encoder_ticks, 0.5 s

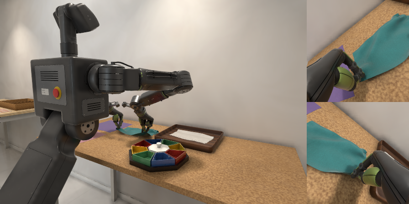R joints 89 31 -116 117 -145 69 -75, 450 -71 45, 1 5 -100, 100 2 1, 0, tips 13 58 120, 23 44 124, 6 65 123, -10 43 56, -22 42 51. L joints 29 36 -47 122 17 -86 57, 443 128 42, 2 -6 -100, -100 1 -2, 0, tips 13 -44 120, 22 -42 123, 6 -53 122, -10 -43 56, -22 -41 51. Torso joints 414. Base. Camera -447 -693 386, 84 52 -14, 53 -85 1
3056,2396,729,3384,401,2838,1200,0,13,58,120,23,44,124,6,65,123,-10,43,56,-22,42,51,2379,2453,1509,3441,2246,1067,2692,0,13,-44,120,22,-42,123,6,-53,122,-10,-43,56,-22,-41,51,414,0,0,2048

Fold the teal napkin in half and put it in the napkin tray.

3108,2412,756,3415,442,2860,1179,0,20,79,106,17,30,116,5,55,119,-10,43,56,-22,42,51,2429,2446,1540,3459,2286,1017,2678,0,19,-63,110,18,-32,117,5,-43,117,-10,-42,56,-21,-41,51,414,0,0,2048
